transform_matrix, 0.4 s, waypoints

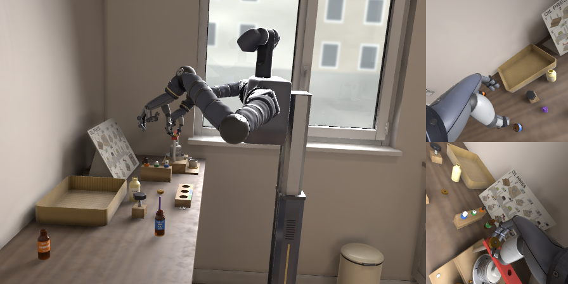R 442 -380 215, 0 0 -100, 89 46 0, 19, tips 12 29 124, 25 63 125, 6 63 125, -10 41 57, -21 40 52. L 469 290 375, -1 0 -100, -100 0 1, 73, tips 15 -3 125, 24 -91 126, 7 -91 125, -10 -40 66, -22 -39 60. Base. Camera 298 1838 682, -3 -98 -22, -100 1 6
right matrix: -0.460 0.888 0.001 0.442 0.888 0.460 0.001 -0.380 0.001 0.002 -1.000 0.215; gripper: 0.019; thumb: 0.012 0.029 0.124; index: 0.025 0.063 0.125; middle: 0.006 0.063 0.125; ring: -0.010 0.041 0.057; little: -0.021 0.040 0.052
left matrix: 0.002 -1.000 -0.005 0.469 -1.000 -0.002 -0.002 0.290 0.002 0.005 -1.000 0.375; gripper: 0.073; thumb: 0.015 -0.003 0.125; index: 0.024 -0.091 0.126; middle: 0.007 -0.091 0.125; ring: -0.010 -0.040 0.066; little: -0.022 -0.039 0.060
base: 0.000 0.000 0.000

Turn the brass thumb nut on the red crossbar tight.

right matrix: 0.105 0.994 -0.005 0.440 0.994 -0.105 -0.002 -0.379 -0.003 -0.004 -1.000 0.214; gripper: 0.004; thumb: 0.021 0.059 0.112; index: 0.022 0.046 0.119; middle: 0.006 0.049 0.119; ring: -0.010 0.043 0.056; little: -0.021 0.041 0.051
left matrix: 0.002 -1.000 -0.004 0.469 -1.000 -0.002 -0.003 0.291 0.003 0.004 -1.000 0.375; thumb: 0.015 -0.002 0.125; little: -0.021 -0.039 0.059
